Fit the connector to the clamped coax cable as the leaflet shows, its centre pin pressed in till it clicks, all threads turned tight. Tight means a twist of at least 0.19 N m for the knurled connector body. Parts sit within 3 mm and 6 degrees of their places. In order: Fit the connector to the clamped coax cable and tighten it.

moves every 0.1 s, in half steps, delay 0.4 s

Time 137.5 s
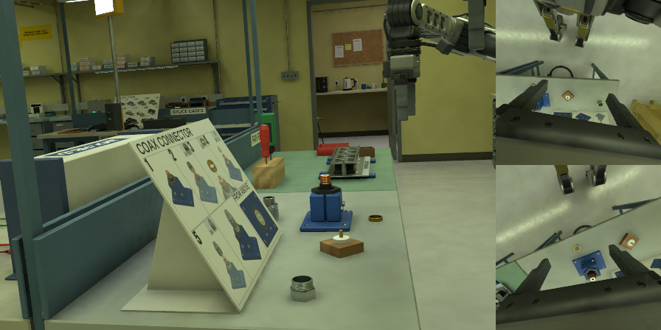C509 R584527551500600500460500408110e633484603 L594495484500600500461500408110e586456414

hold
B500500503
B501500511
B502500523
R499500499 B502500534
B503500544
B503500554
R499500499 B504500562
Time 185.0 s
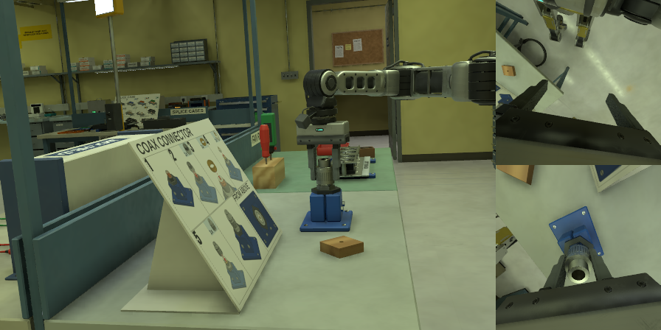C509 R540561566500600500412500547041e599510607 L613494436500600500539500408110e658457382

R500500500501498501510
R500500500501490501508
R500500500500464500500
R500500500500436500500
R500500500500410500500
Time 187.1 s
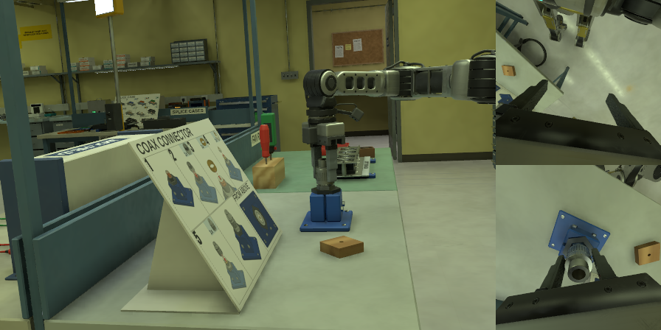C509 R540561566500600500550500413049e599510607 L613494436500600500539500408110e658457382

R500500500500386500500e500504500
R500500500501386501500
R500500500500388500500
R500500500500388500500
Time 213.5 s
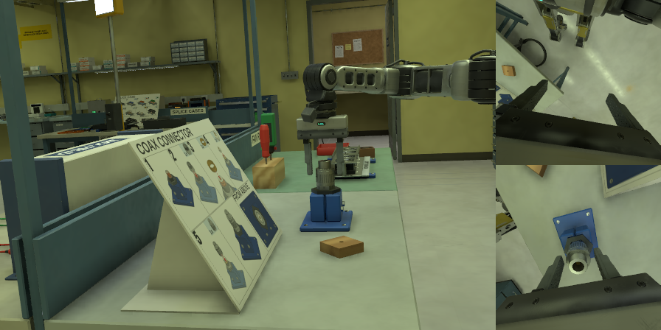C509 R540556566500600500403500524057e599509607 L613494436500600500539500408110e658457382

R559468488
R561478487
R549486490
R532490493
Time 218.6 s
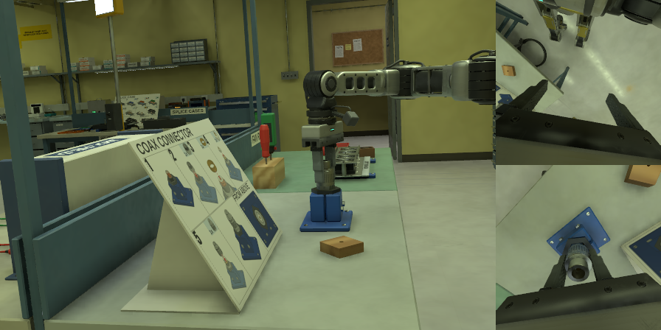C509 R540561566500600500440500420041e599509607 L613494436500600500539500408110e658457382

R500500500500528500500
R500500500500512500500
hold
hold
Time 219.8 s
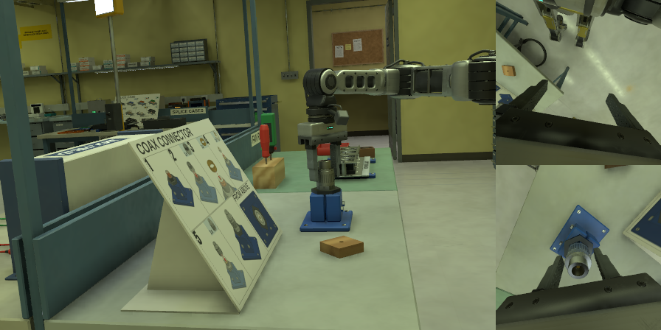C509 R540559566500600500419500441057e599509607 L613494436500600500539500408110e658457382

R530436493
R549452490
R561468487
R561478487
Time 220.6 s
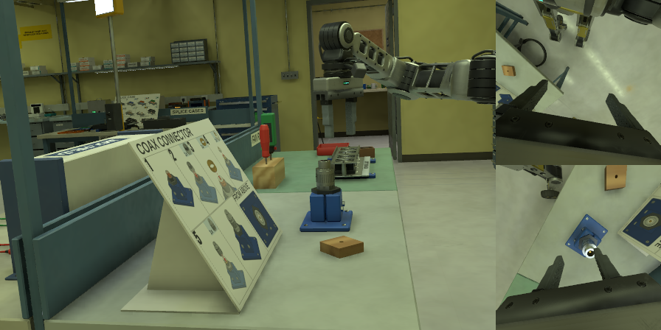C509 R551535563500600500419500441057e600509607 L613494436500600500539500408110e658457382

hold
hold
hold
hold
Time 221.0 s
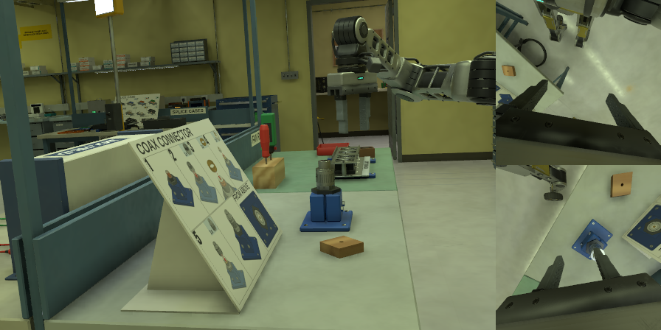C509 R557534562500600500419500441057e603510608 L613494436500600500539500408110e658457382

hold
hold
hold
hold
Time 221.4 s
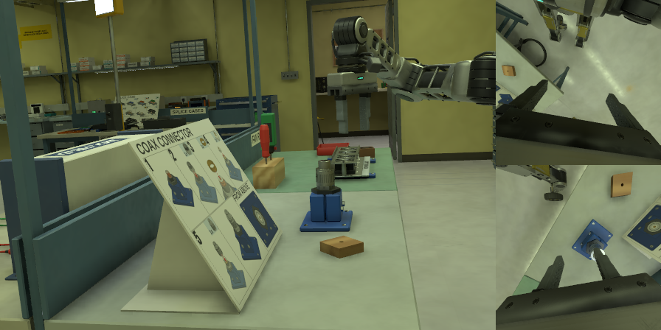C509 R557534562500600500419500442057e603510608 L613494436500600500539500408110e658457382

hold
hold
hold
hold
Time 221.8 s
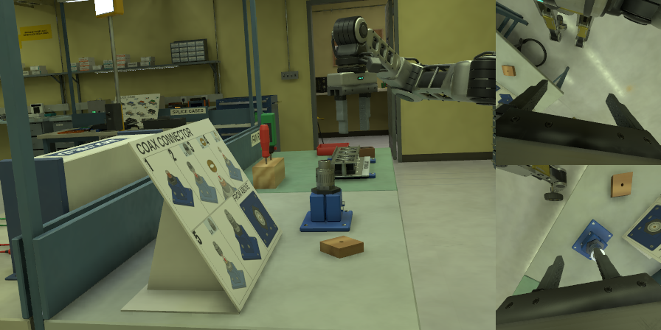C509 R557534562500600500419500441057e603510608 L613494436500600500539500408110e658457382

done
